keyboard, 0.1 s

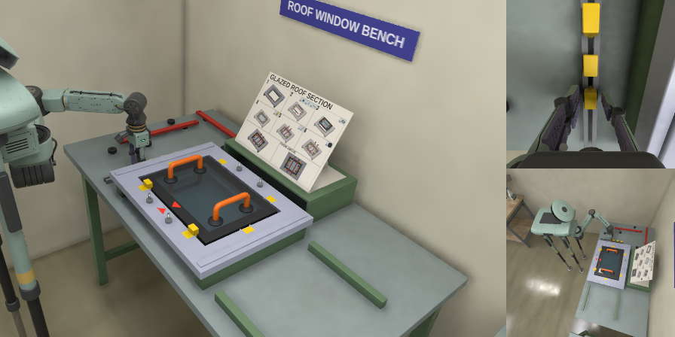R -359 912 1428, 0 100 0, 63 0 -78, 37. Base. Camera 953, 5 53 85, 100 -8 0

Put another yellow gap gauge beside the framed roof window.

> x26
